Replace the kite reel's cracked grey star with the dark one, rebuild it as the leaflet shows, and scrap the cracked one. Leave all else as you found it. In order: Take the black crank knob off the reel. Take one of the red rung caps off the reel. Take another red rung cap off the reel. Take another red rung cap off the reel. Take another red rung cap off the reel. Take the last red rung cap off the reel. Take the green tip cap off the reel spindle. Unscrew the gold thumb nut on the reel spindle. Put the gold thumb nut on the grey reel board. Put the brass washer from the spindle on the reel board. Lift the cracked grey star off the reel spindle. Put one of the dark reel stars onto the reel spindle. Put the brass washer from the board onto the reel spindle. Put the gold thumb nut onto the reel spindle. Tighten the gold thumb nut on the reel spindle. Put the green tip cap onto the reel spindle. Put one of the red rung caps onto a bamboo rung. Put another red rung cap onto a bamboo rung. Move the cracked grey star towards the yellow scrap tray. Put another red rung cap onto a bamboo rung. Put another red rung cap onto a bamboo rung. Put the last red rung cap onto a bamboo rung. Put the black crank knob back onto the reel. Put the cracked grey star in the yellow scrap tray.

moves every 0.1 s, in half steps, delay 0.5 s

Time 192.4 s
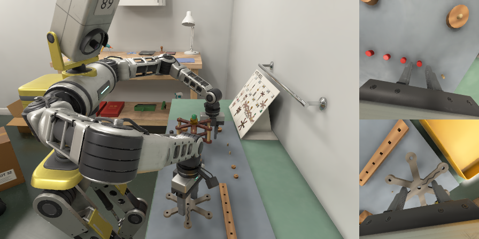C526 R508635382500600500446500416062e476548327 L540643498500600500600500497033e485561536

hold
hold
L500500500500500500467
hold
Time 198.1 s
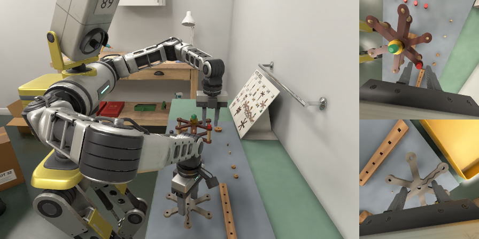C526 R508635382500600500446500416062e476547327 L531598451500600500600500497033e495539514

L495510607
L495518603
L496538591
L497560575
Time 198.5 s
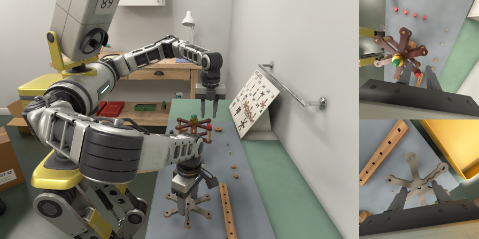C526 R508635382500600500446500416062e476547327 L530596462500600500600500497033e491539523

L497582553e477530529
L499596534e488530517
L499604516e502532504
L500606504
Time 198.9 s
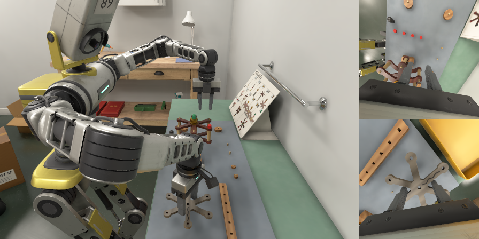C526 R508635382500600500446500416062e476547327 L529599488500600500600500497033e478543541

L500602500
L500594500
L500572500
L500548500
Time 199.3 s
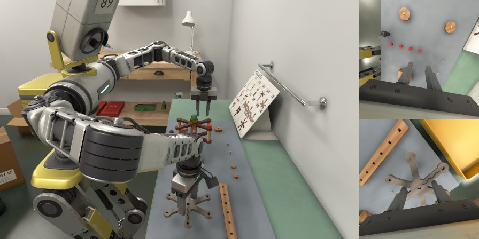C526 R508635382500600500446500416062e476547327 L529618498500600500600500497033e476551545

L500524500
hold
hold
hold
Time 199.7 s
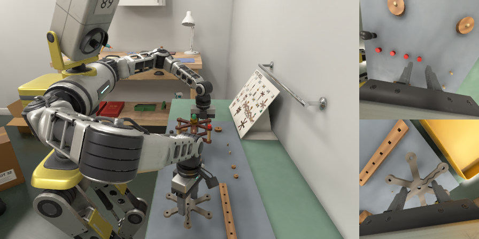C526 R508635382500600500446500416062e476547327 L528639498499600500600501497033e479559543

L500514500
L500526500
L500528500
L500522500
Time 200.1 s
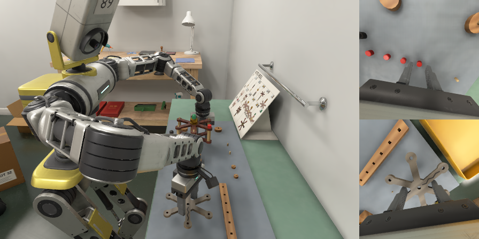C526 R508635382500600500446500416062e476547327 L528644498500600500600500497033e479560542

hold
hold
L500500500
L500500500500500500467
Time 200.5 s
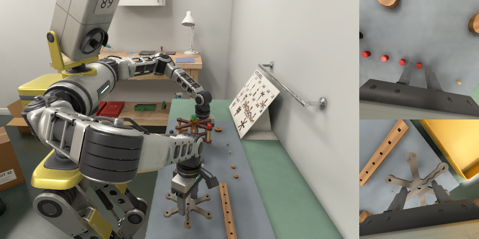C526 R508635382500600500446500416062e476547327 L529648498500600500600500497033e480562542

hold
hold
hold
L500490500
L500474500e499480503
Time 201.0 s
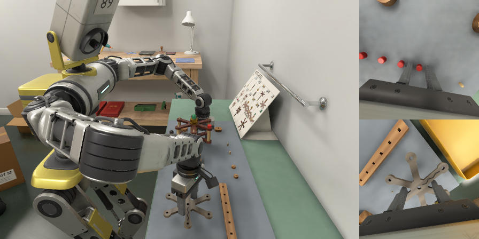C526 R508635382500600500446500416062e476547327 L529649498500600500600500497033e480563541

L500448500
L500422500
L500406500
L500398500
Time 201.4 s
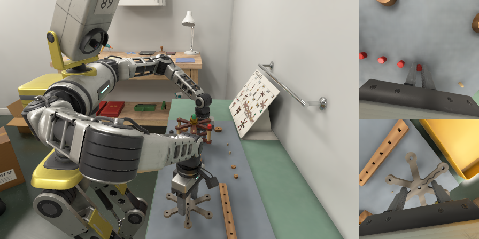C526 R508635382500600500446500416062e476547327 L529649498500600500600500497014e480563541

L501396497
L501396493e492456502
L502402481
L505410464
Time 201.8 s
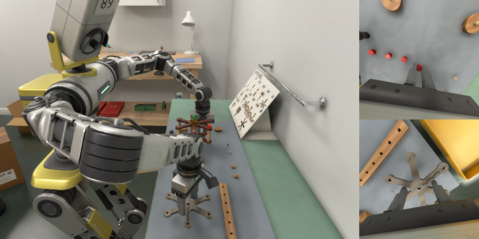C526 R508635382500600500446500416062e476547327 L529636498500600500600500497014e478556544

L506426444
L509444422
L510466411e543474443
L510484408e543480439
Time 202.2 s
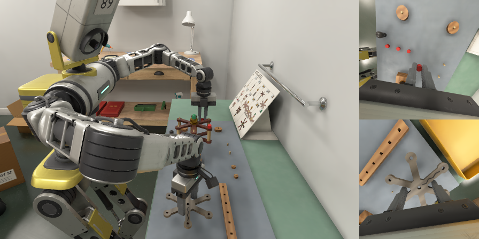C526 R508635382500600500446500416062e476547327 L529613497500600500600500497014e476547544

L509494420e537488444
L507500441
L504500467
L502500486
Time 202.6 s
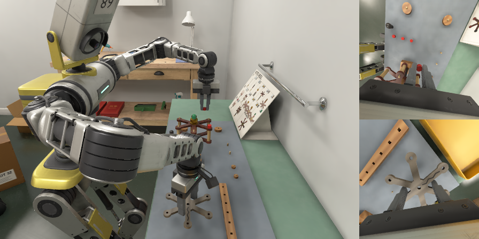C526 R508635382500600500446500416062e476547327 L530599483500600500600500497014e483541535

L501500497
hold
hold
L501512502
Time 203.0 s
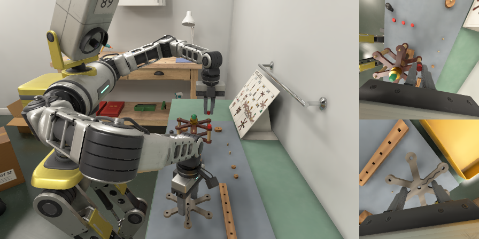C526 R508635382500600500446500416062e476547327 L532597468499600501600501497014e489539526

L501522502
L501524502
L500520500
L498520501
